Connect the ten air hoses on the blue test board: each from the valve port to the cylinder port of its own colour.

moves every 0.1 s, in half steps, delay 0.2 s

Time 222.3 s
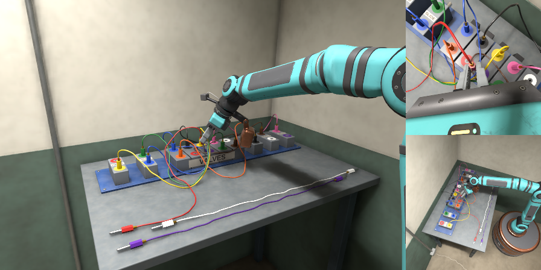C519 R499587488449584521521489597014

R468424476493500522500
R472408474492500520500
R473402469494498518500
R474408465495498515500
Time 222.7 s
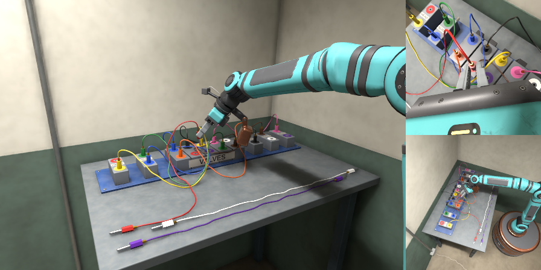C519 R495580486440578518522495597014

R472424457
R473442453497500507500
R477462454
R483476463
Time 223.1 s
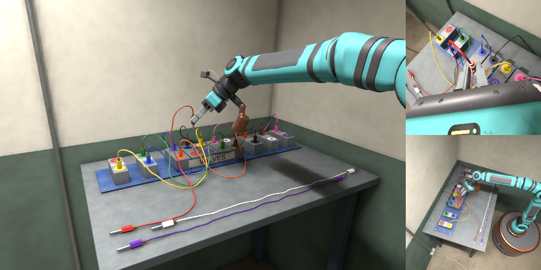C519 R490564481433573515522500598014

R491490477
R497494488
R501496496
hold
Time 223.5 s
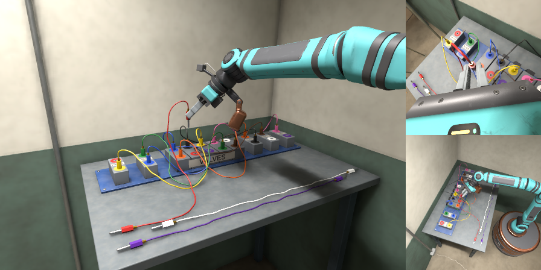C519 R487559474432572514522501598014

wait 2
R506500507
R510502518
R519508539
R526516554
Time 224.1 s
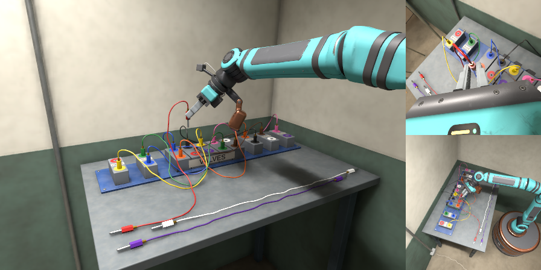C519 R487559474432572514522501598014

R527532557
R523548548
R515560529
R509566512
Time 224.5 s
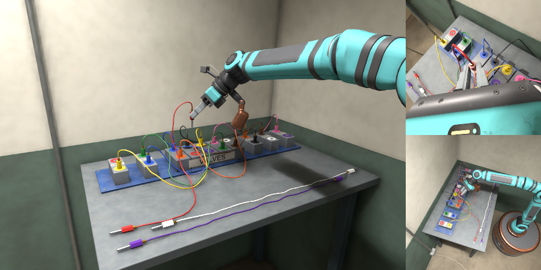C519 R491562482432572514522502598014

R504568501
R502568498
R502570498
R502568498
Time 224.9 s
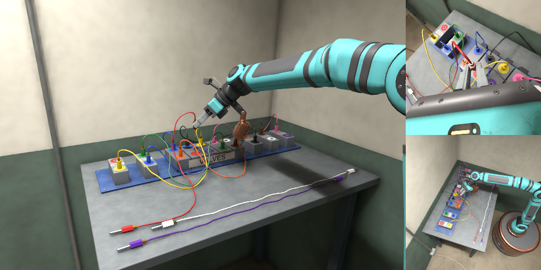C519 R492573486432572514522501598014

R502556498
R500546498
R500534498
R500528498
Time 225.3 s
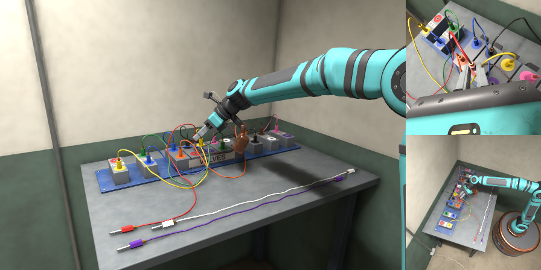C519 R493584486432572514522501598014

R502522498
R502520498
R502520498
R502522498
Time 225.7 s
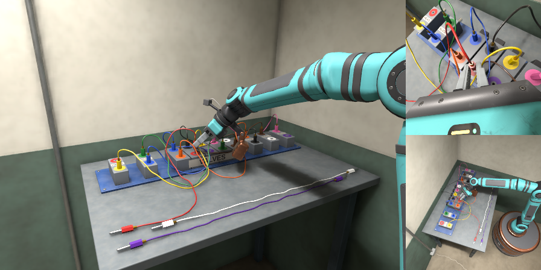C519 R492591486432572514522501598014

hold
hold
hold
R500502498
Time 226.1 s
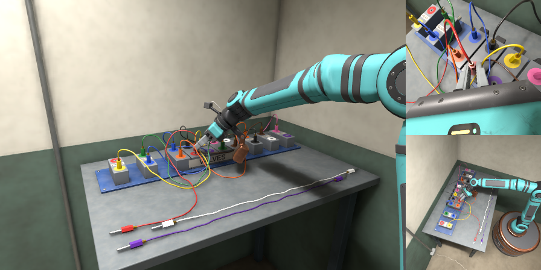C519 R493593486432572515522501598014

R500496498500500498510
R500496498500500498505
R500494498
hold
hold
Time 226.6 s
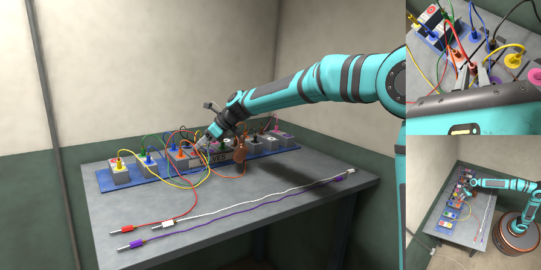C519 R492593486432572514522501598019

R502490498
R500484500
R498474500502502498500
R494470499
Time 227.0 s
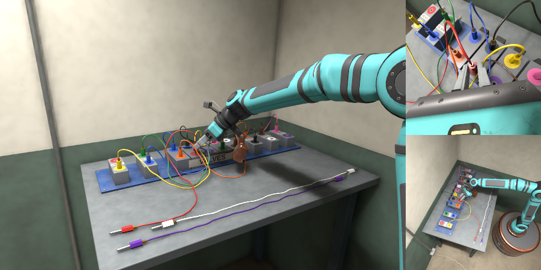C519 R492592486432572514522501598019

R490472500502502498500
R490480500
R492490500
hold
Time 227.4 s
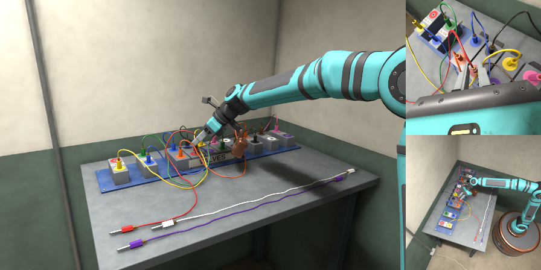C519 R492589486433573516523500597019

R500496498
R500496498502500500481
hold
R500498498
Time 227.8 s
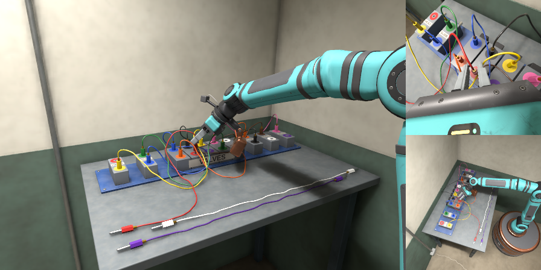C519 R491588486433573516523500597019

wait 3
R502504498
R502510498
R502518498
R500528500497500497500
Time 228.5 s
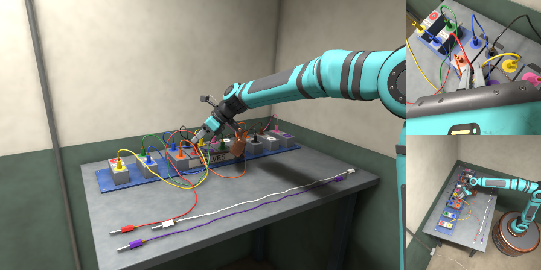C519 R490588486434573516523499597006

R500538500497500495500
R498546500496500493500
R498552500496500493500
R498556500
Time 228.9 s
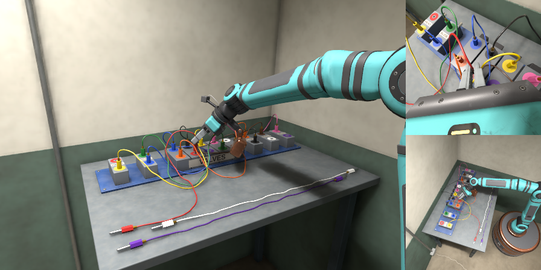C519 R491588486433572517523499597006

hold
hold
hold
R502516498497500497500
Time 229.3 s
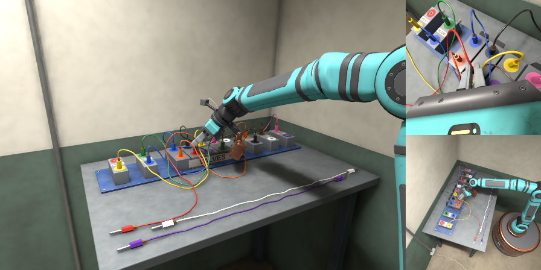C519 R490591486433573516523499597006

R502500498498500498500
R503496497
R503494497500500498518
hold
hold
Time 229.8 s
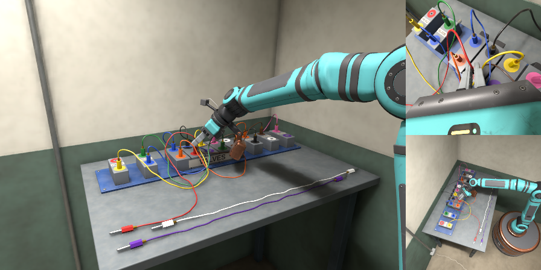C519 R490591486433573516523500597006

hold
R502494498
R505482497
R511464495502498500500
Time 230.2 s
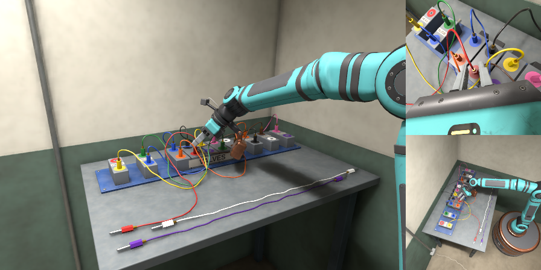C519 R491590486434573516523500597024

R517440494506492499500
R523422493512484497500
R524412488521470493500
R522412481531456491500
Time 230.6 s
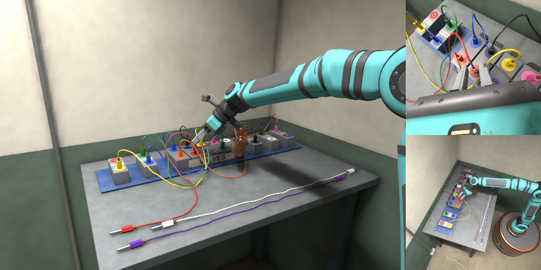C519 R492586486434573516522499598024

R510430461543438490500
R495454440555422490500
R472486410566408491500
R454508387572400494500
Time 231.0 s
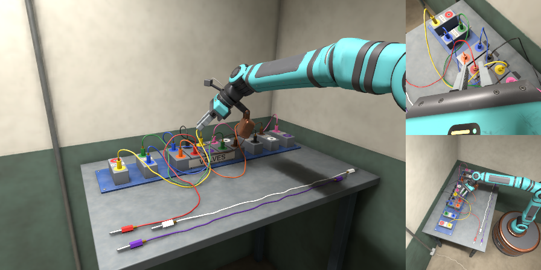C519 R496572483434574512498482598024

R441524368577394497500
R436532363578392501500
R435534357581390504500
R435536357579390507500
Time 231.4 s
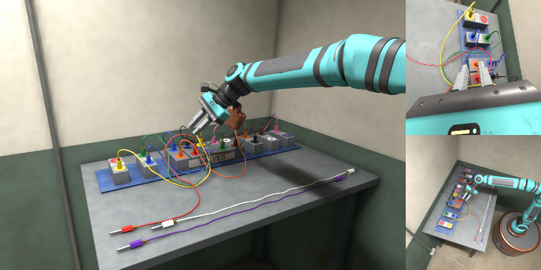C519 R490571469433574505453452574024

R434536355582390508500
R434536355580390511500
R436536352581390513500
R436536351580390517500
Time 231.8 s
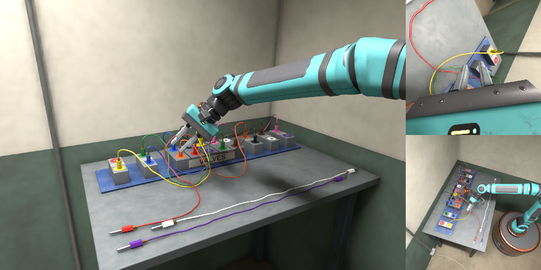C519 R478578442431572494428431493024

R438536352580392519500
R441536357577396522500
R447540373571406523500
R451546392561416525500
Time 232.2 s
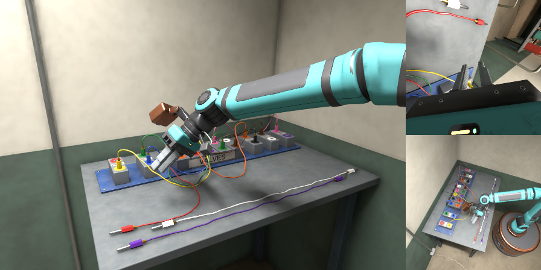C519 R466584416432572484463448423024

R460552421550430523500
R470556447539442520500
R479550472528458516500
R486542485519470512500
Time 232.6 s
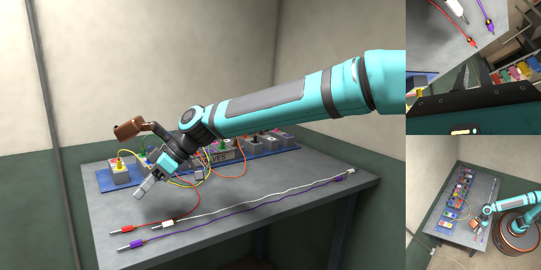C519 R458592397433571477515482403024

R492526492512482508500
R497514495507490505500
hold
R502500500
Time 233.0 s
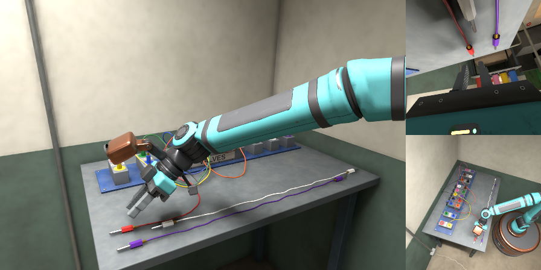C519 R455600393433569473535498406024

hold
hold
hold
hold
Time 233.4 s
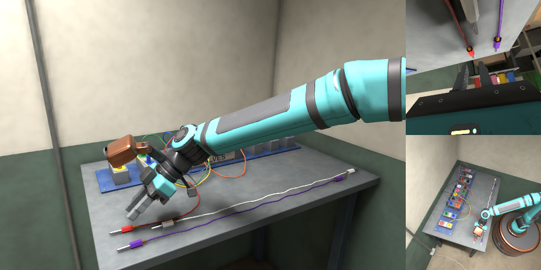C519 R454601392433569472538500408024

R504496501
hold
hold
R502498500
hold
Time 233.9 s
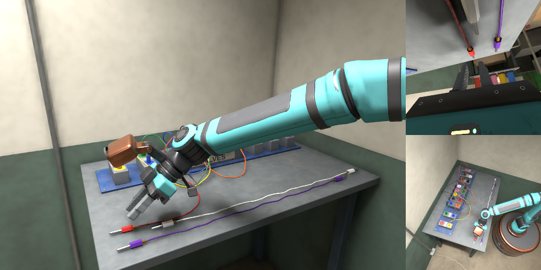C519 R454601393433569472538500407024

hold
R500504498
R497512497
R493524495
R490532494500498502500
R491536496
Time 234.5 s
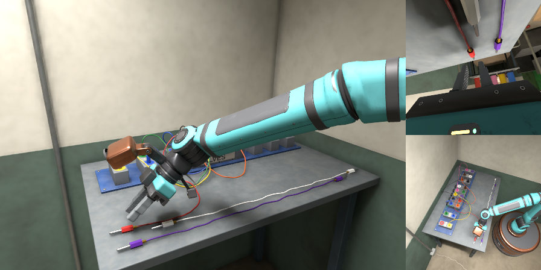C519 R454603393433569472538500407024

R493536495
R497528497
R500520498
R502510500
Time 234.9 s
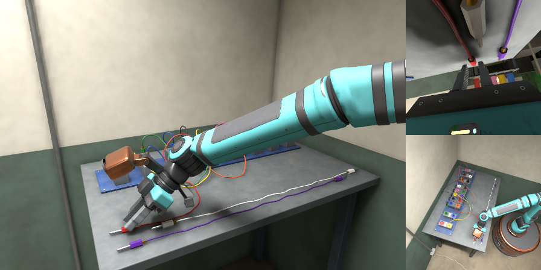C519 R452609392432568472539500408024

R502506500
hold
hold
hold
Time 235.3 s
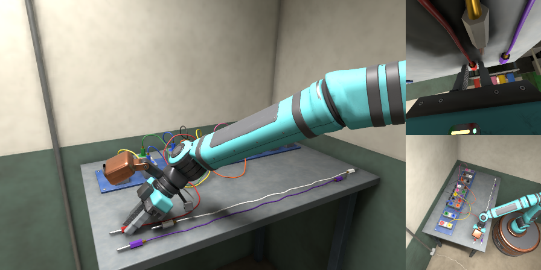C519 R452612392432568472539500408024

R502500500500500500476
hold
hold
hold
hold
